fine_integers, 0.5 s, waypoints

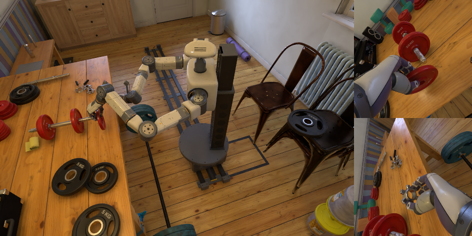R 679 75 866, 97 23 -11, 13 -81 -57, 39, tips 16 26 124, 21 76 125, 4 83 125, -12 76 122, -28 78 109. L 685 249 905, 0 0 -100, -99 -16 0, 10, tips 16 -33 124, 23 -60 125, 3 -58 125, -12 -55 122, -28 -56 110. Base. Camera 131 1095 1806, 6 -67 -74, -100 -2 -6
67933,7482,86579,-19675,3747,-16398,3925,1553,2571,12417,2098,7644,12498,416,8348,12452,-1214,7602,12203,-2792,7786,10947,68470,24922,90464,-23945,20313,39,1045,1641,-3327,12402,2298,-5993,12545,318,-5750,12485,-1213,-5531,12169,-2763,-5571,10958,0,0,0

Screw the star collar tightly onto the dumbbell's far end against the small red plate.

67780,7428,86721,-19651,3743,-16415,2436,1843,5676,11309,1919,6388,12219,639,6324,11955,-1214,7586,12200,-2787,7771,10947,69506,23602,91022,-23630,20617,-12,0,1643,-6526,10902,2019,-4057,11746,418,-4869,12085,-1186,-5006,11927,-2755,-5567,10959,1,0,1
